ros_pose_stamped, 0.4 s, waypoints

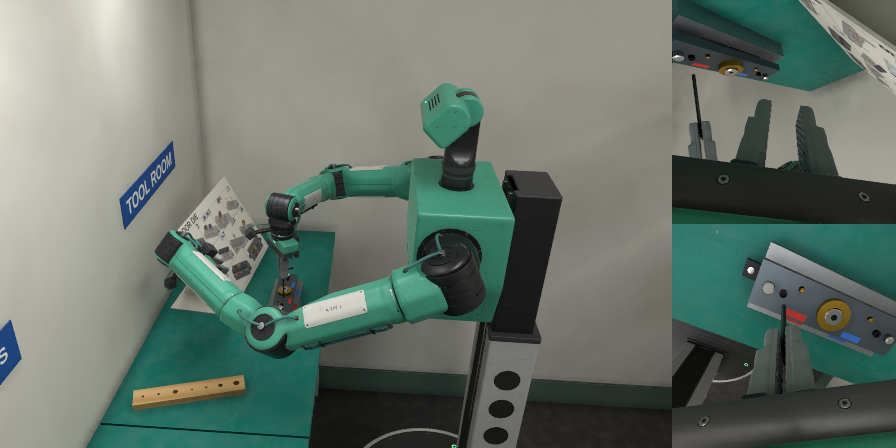R 485 -153 166, 0 0 -100, 58 -82 0, 4. L 654 -121 195, -36 -68 -64, 67 -67 33, 22. Base. Camera 247 1253 1071, 6 -88 -46, -100 -8 3
right_pose: {position: {x: 0.4853, y: -0.1535, z: 0.1662}, orientation: {x: 0.953, y: 0.302, z: 0.001, w: 0.001}}
right_gripper: {position: 0.0043}
left_pose: {position: {x: 0.6536, y: -0.1206, z: 0.1951}, orientation: {x: 0.859, y: 0.283, z: -0.309, w: 0.295}}
left_gripper: {position: 0.0216}
base: {forward: 0.0000, left: 0.0000, turn_left: 0.000}

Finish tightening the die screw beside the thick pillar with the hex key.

right_pose: {position: {x: 0.4903, y: -0.1519, z: 0.1582}, orientation: {x: 0.953, y: 0.302, z: 0.001, w: 0.001}}
right_gripper: {position: 0.0000}
left_pose: {position: {x: 0.6537, y: -0.1204, z: 0.1950}, orientation: {x: 0.859, y: 0.283, z: -0.309, w: 0.295}}
